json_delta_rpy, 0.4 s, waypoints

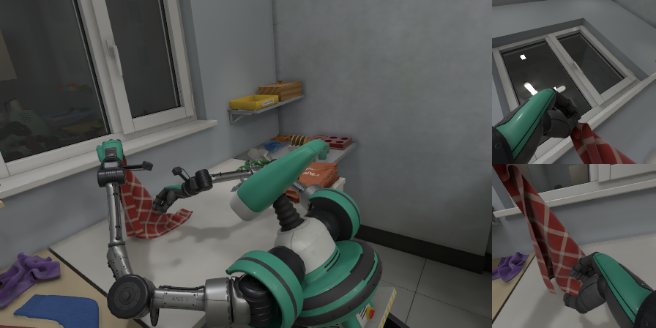R 701 89 918, 31 67 -67, 94 -34 10, 35, tips 15 22 124, 21 72 125, 4 72 125, -12 73 122, -28 75 110. L 764 153 1146, 75 -46 -48, -40 26 -88, 0, tips 14 -50 120, 22 -53 125, 4 -53 124, -13 -50 122, -28 -52 109. Base. Camera -220 649 1442, 60 -72 -35, -79 -61 -9

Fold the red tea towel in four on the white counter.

{"right": {"position": {"x": 14.8, "y": 32.4, "z": -16.8}, "rotation": {"roll": 6.4, "pitch": -1.8, "yaw": -7.7}, "grip": 0.36, "thumb": {"thumb_x": 0.3, "thumb_y": 0.4, "thumb_z": 0.0}, "index": {"index_x": 0.2, "index_y": 0.2, "index_z": 0.0}, "middle": {"middle_x": 0.0, "middle_y": 0.2, "middle_z": 0.1}, "ring": {"ring_x": 0.0, "ring_y": -0.5, "ring_z": 0.0}, "little": {"little_x": 0.0, "little_y": -0.5, "little_z": 0.0}}, "left": {"position": {"x": 0.0, "y": -0.1, "z": 0.1}, "thumb": {"thumb_x": 4.3, "thumb_y": -17.0, "thumb_z": -9.1}, "index": {"index_x": -1.2, "index_y": 13.4, "index_z": -6.2}, "middle": {"middle_x": 0.5, "middle_y": 4.8, "middle_z": -2.1}, "ring": {"ring_x": 0.1, "ring_y": -0.7, "ring_z": -0.5}, "little": {"little_x": 0.1, "little_y": 0.0, "little_z": 0.0}}, "base": {"forward": 0.0, "left": 0.1, "turn_left": 0.0}}
